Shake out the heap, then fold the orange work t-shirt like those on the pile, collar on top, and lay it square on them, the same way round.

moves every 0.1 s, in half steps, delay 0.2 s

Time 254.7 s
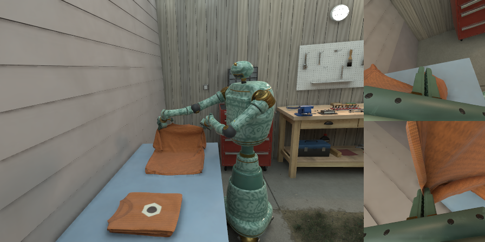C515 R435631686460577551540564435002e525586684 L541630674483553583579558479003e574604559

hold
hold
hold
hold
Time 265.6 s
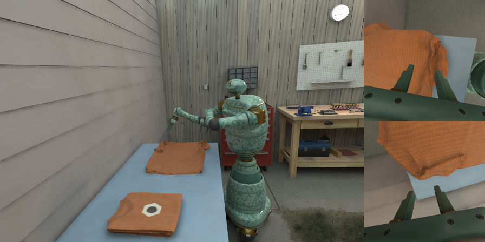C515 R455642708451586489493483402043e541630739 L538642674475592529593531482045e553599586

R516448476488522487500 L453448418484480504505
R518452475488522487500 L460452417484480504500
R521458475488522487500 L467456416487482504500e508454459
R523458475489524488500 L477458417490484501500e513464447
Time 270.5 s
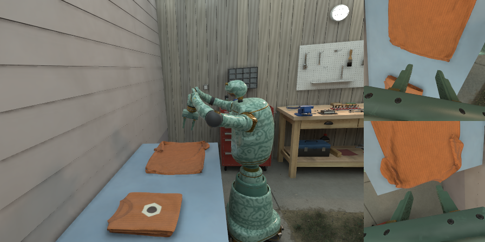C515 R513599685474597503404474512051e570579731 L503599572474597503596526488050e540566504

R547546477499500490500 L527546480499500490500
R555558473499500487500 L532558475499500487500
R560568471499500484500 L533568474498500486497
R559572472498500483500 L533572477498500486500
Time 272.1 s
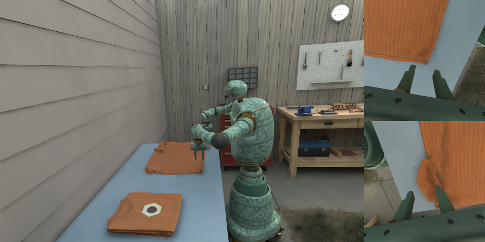C515 R545657670500600500401500513045e577607734 L520657561501600500599499487038e545596493

L500504500
hold
hold
hold
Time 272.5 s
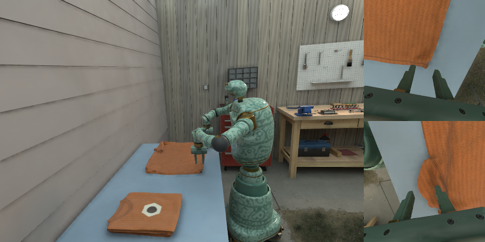C515 R546662669500600500401500513045e579610734 L521662561500600500599500487038e545599493

hold
R500498503
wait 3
R501506501 L503506500
R501512501 L503512500
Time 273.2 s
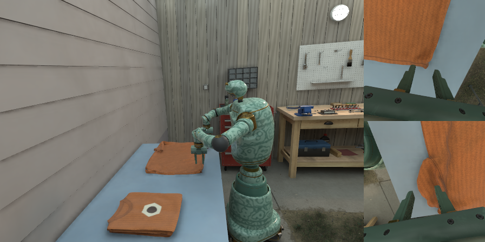C515 R546662670500600500401500513045e579610734 L521662561500600500599500487038e545599493

R501520504 L503522503
R501528507 L503530503499500501500
R501534510499500501500 L503534503
R501536510 L504538504
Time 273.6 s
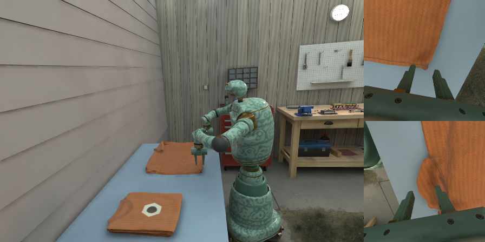C515 R546666671500600501401500513045e580612734 L521666561500600500599500487038e545601494

R501534510 L503536506
R503530509 L503532503501500501500
R503522506 L503524503
R503516503 L501516501
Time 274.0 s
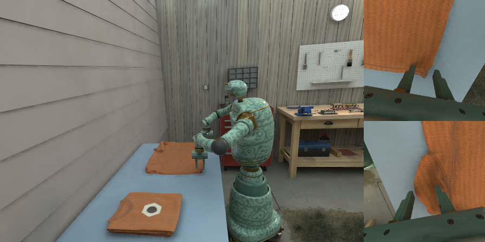C515 R546673673500600500401500513045e583615734 L521673562500600500599500487038e545605495

R500508503
Re504508499
hold
hold
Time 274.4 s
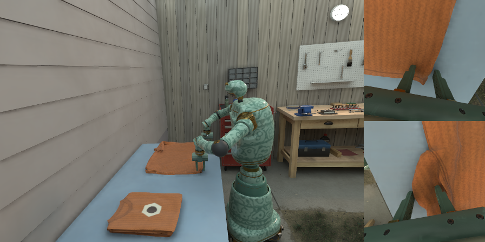C515 R546677674500600500401500513045e585617735 L522677563500600500599500487038e545607495

L500500500
R501502499 L500502500
R501504499 L501504499
R500504500 L503504500
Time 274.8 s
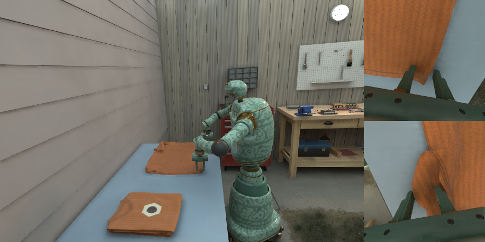C515 R546677674500600500401500513045e585618734 L522677563499600500599501487038e545607495

R500504500 L501504501
R500504500 L500504500
R500504500 L500504500
L500504500
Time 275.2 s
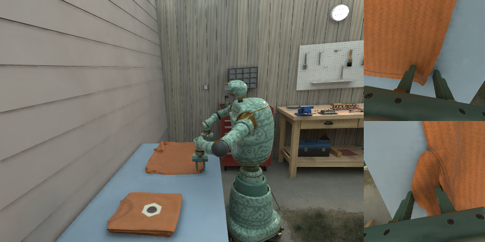C515 R546678674500600500401500513044e585618734 L522678563499600500599501487038e545607495

R503504500500500500495 L500506500
hold
L503504500
R501504499499500499497
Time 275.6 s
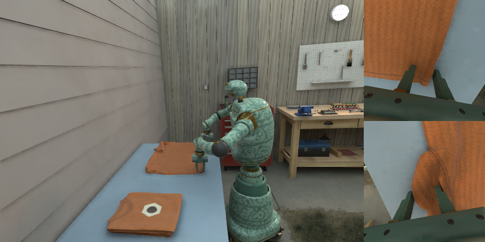C515 R546678674499600500401499513040e586618734 L522679563499600500599501487038e545608496

L500504500
R503504500
R503504500500500497497 L501504499499500499495
hold
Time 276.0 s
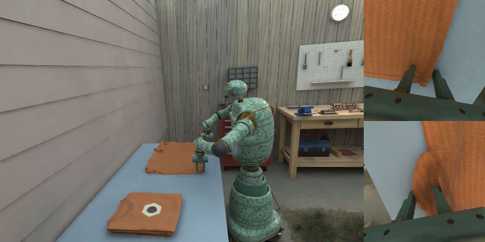C515 R546678674499600500401499513037e586618734 L522680563499600500599501487038e546608496

hold
L503504500
R503504500499500499494 L503504500501500499494
hold
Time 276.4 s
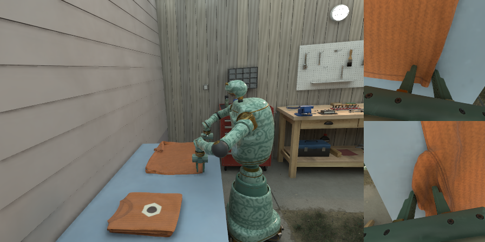C515 R546678674499600500401499513034e585618734 L522680563499600500599501487033e545608496

R503504500500500500495 L503504500499500499496
hold
R503504500500500497495 L503504500499500499494
hold
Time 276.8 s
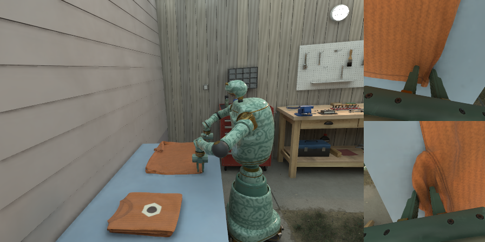C515 R546678674499600500401499513023e586618734 L521680563499600500599501487024e545608496

R503504500499500499494 L503506500501500499495
L503504500
R503506500499500499493 L504504499500500497493
R501504499500500497493 L503504500499500499493
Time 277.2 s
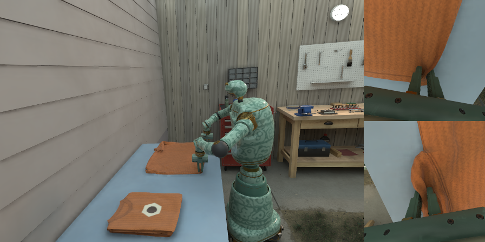C515 R546678674499600500401499513013e586618734 L521680563499600500599501487013e545608496

hold
R503506500500500500500
R503504500
hold
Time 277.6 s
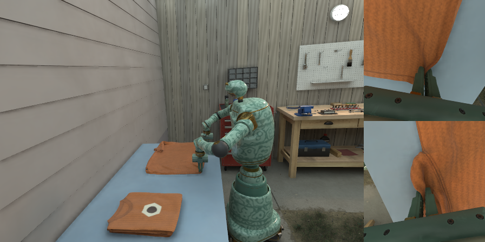C515 R546678674500600500401500513006e585618734 L522679563499600500599501487004e545608496

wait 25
L501506499
hold
L501504499
hold
hold
hold
hold
hold
hold
hold
hold
L501506499
hold
L501504499
hold
hold
hold
hold
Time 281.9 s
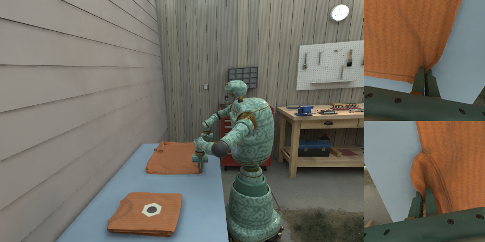C515 R546678674499600500401499513006e586618734 L522679563499600500599501487004e545608496

hold
hold
L501506499
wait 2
R499498501 L500500500
R496490501 L497492500
R490478501 L493484501500500497495
R486466502 L490476501
R480462505 L486472502
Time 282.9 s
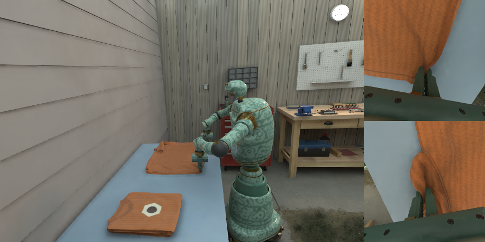C515 R545677674500600500401500513006e585618734 L521678563499600500599501487004e545608496

R476460506500500497500 L486472502
R472458505 L483474502
R469458505 L480478502
R464460506 L480478502
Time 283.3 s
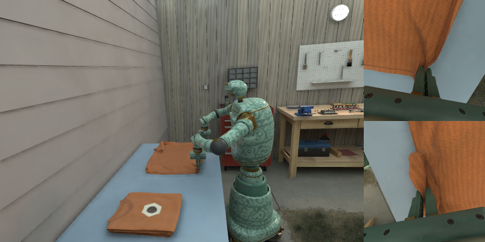C515 R541668675501600500401501513006e582614734 L518673563500600500599500487003e544605496

R462460506 L479480501
R459462506501500501500 L477482502
R459464506 L477482502
R457470507 L477486502
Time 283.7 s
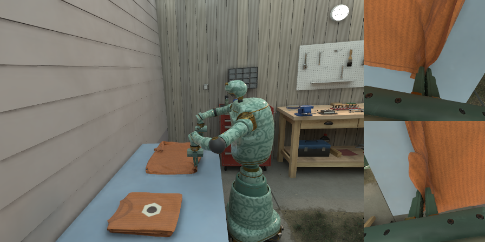C515 R533659676501600499401501513006e577609733 L513668564500600500599500487003e542603497

R457476507 L477488502
R456484506 L477492502
R456490506 L479496501
R457500507 L479498501
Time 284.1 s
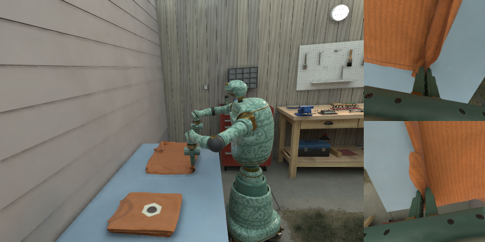C515 R523653677501600500401501513006e572606731 L508665564500600500599500487003e540601499

R455506507 L477502502
R452514507 L477506502
R453520509 L477508502
R455522507 L477508502
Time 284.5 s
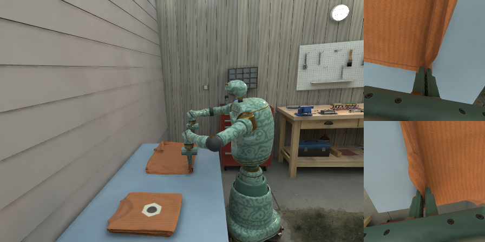C515 R513653679501600499401501513006e567606727 L503665565501600500599499487003e539601501

R455524507501500501500 L477508502
R456526506 L479510501
R459528506 L480512502
R462530506 L483514502
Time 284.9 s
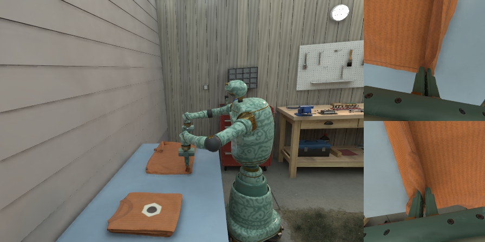C515 R503659681502600500401502513006e562609722 L497668565500600500599500487003e537603504

R463532505 L483516502
R467532503500500503500 L486518502
R473528503 L487518501
R483522502 L492512500
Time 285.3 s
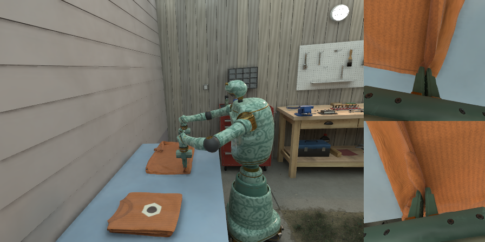C515 R493667682502600499401502513006e557614714 L493672566500600500599500487003e535605507

R489514503 L496508501
R494506500
R499502499501500501500 L500500500
hold
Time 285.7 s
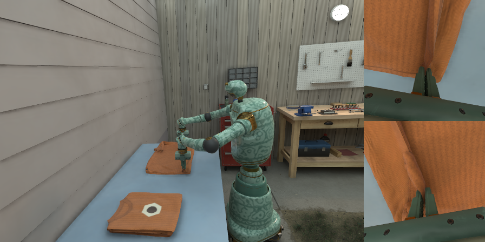C515 R490670682501600499401501513006e556615712 L492674566500600500599500487003e535606509

R501498501
R501498501
L501500499499500499500
hold
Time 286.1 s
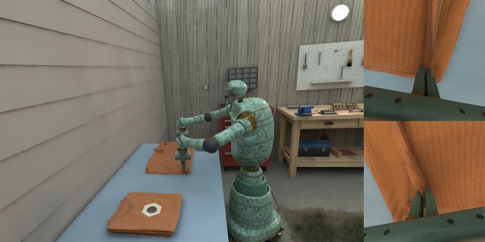C515 R490670682501600500401501513006e556615712 L492674566500600500599500487003e535606509

hold
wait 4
R493504501 L499502501
R486510502 L496504501
R483512502 L493506501
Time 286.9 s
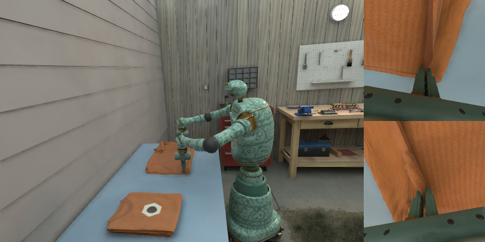C515 R490670682501600500401501513006e556615712 L492674566501600499599499487003e535606509

R483512502500500503500 L493506501
R483510502 L493506501
R484510501 L493506501
hold
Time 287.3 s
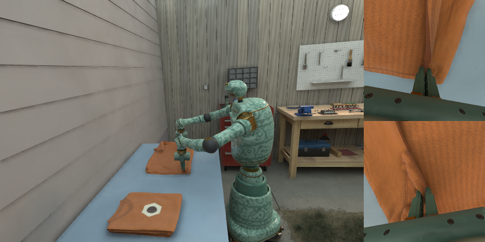C515 R487673683500600500401500513006e554616708 L490676566501600499599499488003e534607510

R497502500
hold
hold
hold
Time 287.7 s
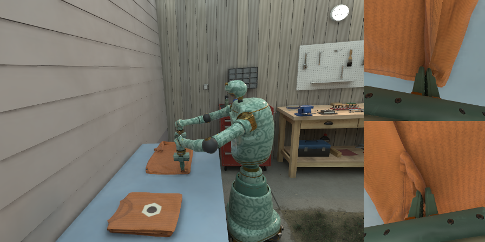C515 R485675683500600500401500513006e553617706 L489676566501600500599499487003e534608511

R501498501
R501498501500500500524 L501498499500500500517
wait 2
L501500501
hold
